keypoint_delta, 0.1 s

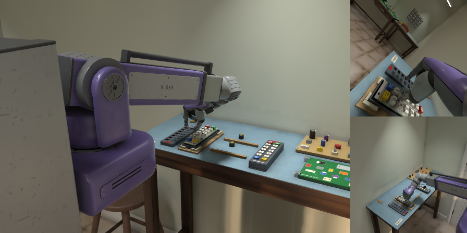R 43 483 1242, -13 96 26, -80 -25 54, 9, tips 15 28 122, 15 67 123, 6 36 87, -9 31 78, -18 32 70. Base. Camera 559, -1 34 94, 100 3 0

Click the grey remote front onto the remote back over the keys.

R500500500504501498497499503t500501500i500500500m500500500r500500499l501500500 B500500500
